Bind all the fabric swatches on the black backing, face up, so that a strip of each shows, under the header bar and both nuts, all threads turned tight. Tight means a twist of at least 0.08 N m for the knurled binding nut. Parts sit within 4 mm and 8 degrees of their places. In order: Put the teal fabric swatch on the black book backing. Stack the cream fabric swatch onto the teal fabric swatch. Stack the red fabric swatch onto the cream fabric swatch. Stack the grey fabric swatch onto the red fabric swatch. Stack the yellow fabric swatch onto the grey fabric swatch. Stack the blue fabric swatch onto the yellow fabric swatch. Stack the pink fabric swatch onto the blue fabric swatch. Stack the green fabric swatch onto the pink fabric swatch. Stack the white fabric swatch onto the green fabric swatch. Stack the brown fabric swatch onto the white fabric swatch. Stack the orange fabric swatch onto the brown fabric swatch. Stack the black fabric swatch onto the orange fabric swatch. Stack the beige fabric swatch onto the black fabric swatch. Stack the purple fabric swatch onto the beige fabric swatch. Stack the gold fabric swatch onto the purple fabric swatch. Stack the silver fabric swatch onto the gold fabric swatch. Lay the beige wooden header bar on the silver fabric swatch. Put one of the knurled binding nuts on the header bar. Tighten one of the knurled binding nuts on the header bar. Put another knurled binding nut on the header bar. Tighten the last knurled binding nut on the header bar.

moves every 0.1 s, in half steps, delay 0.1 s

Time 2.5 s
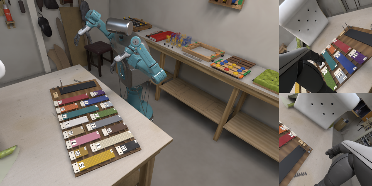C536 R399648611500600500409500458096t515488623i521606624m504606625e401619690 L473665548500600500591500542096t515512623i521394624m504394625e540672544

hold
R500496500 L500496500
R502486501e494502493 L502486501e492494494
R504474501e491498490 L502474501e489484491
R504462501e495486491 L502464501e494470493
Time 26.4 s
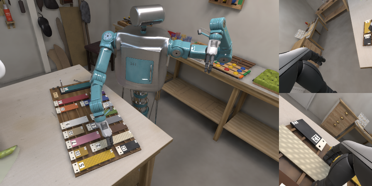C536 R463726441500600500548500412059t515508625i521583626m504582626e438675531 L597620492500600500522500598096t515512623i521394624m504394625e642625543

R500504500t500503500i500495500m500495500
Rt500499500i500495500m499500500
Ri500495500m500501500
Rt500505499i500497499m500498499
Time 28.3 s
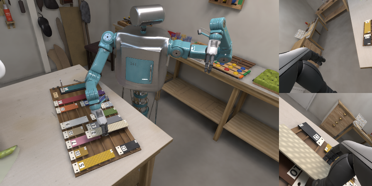C536 R452714458500600499548499412052t515511624i521578625m504578626e420684548 L597620492500600500522500598096t515512623i521394624m504394625e642625543

R443480591
R443480593
R441480594
R441480592
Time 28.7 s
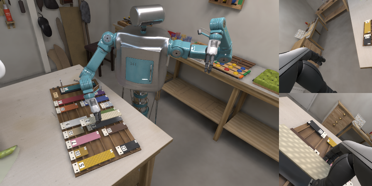C536 R440710477500600499548499412052t515511624i521578625m504578626e408685565 L597620492500600500522500598096t515512623i521394624m504394625e642625543

R443482591
R443482591
R443480591
R443478591
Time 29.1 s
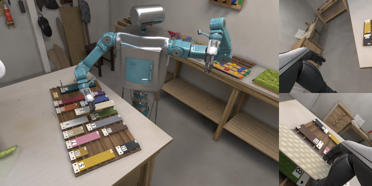C536 R427705497500600499548499412052t515511624i521578625m504578626e397681585 L597620492500600500522500598096t515512623i521394624m504394625e642625543

R443480591e472462599
R443480591e485464600
R443480591e499470598
R441480592e514480592
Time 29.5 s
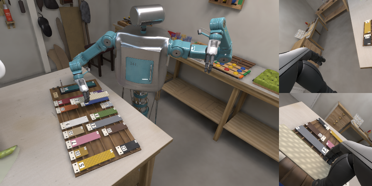C536 R415701516500600499548499412052t515511624i521578625m504578626e393673606 L597620492500600500522500598096t515512623i521394624m504394625e642625543

R441480592e526490584
R441480592e533498574
R441480592
R441480592
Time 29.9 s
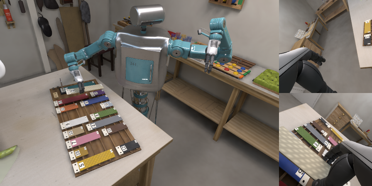C536 R403697535500600499548499412052t515511624i521578625m504578626e400673622 L597620492500600500522500598096t515512623i521394624m504394625e642626543

R441480592
R441482592
R441484592
R441488594
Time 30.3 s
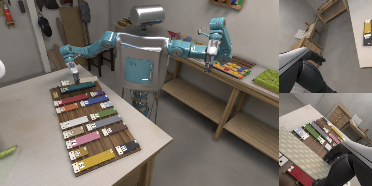C536 R391692554500600499548499412052t515511624i521578625m504578626e407672632 L597620492500600500522500598096t515512623i521394624m504394625e642625543

R444496589
R449502583e517480531
R460508563e509470533
R474512541e507476525
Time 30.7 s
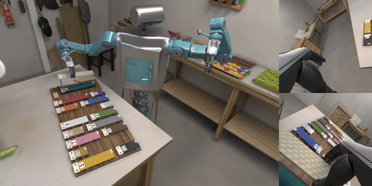C536 R380692571500600500548500412052t515511624i521578625m504578626e411668639 L597620492500600500522500598096t515512623i521394624m504394625e642625543

R486508518
hold
hold
Rt500528495m501489497
